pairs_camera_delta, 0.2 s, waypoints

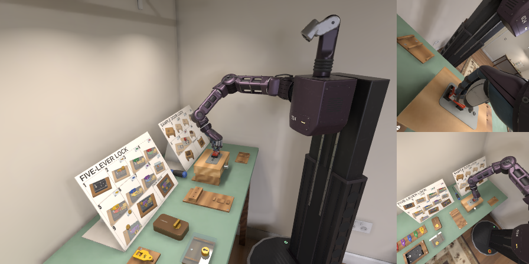R 95 92 1188, 1 95 31, 93 10 -36, 0, tips 12 29 105, 19 40 104, 5 42 103, -8 34 51, -18 33 47. Base. Camera 652, -2 -93 -37

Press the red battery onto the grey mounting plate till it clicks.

position x=+2 y=+12 z=+5 rotation rx=+0.0 ry=+0.0 rz=-0.2 thumb thumb_x=+1 thumb_y=+9 thumb_z=-3 index index_x=+0 index_y=+1 index_z=+1 middle middle_x=+0 middle_y=+0 middle_z=+1 ring ring_x=+0 ring_y=+0 ring_z=+0 little little_x=+0 little_y=+1 little_z=+0 | base forward=+0 left=+0 turn_left=+0.0
